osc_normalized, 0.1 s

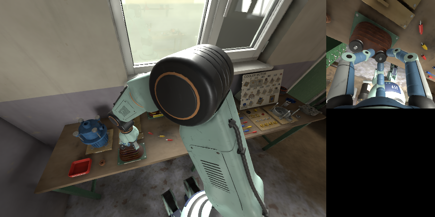R 385 203 845, 1 0 -100, -24 -97 0, 32, tips 0 -24 146, 21 12 146, -21 12 146. Base. Head -26 46. Camera 51 175 1428, 63 -30 -72, -44 -90 0

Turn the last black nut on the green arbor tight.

[-0.002, -0.005, 0.000, -0.005, 0.000, 0.333, 0.54, 0.000, 0.000, 0.000, 0.000, 0.000, 0.000, 0.000, 0.000, 0.000, 0.000, 0.000, 0.000, 0.000, 0.000]
